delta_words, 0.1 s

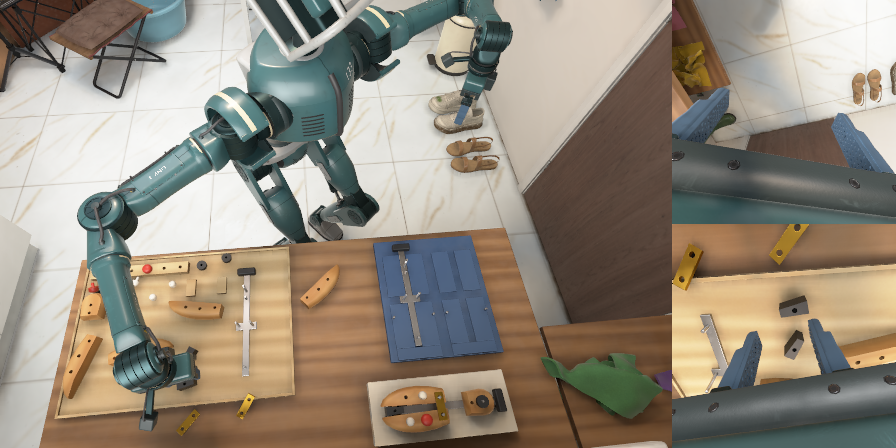R -318 895 92, 0 100 1, -97 0 -25, 51. L 363 775 777, -1 100 0, 39 0 92, 110. Base. Camera 1756, 1 89 46, 100 -2 0

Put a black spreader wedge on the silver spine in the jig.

R left 14 down 30 near 6 tipaway 0 L right 0
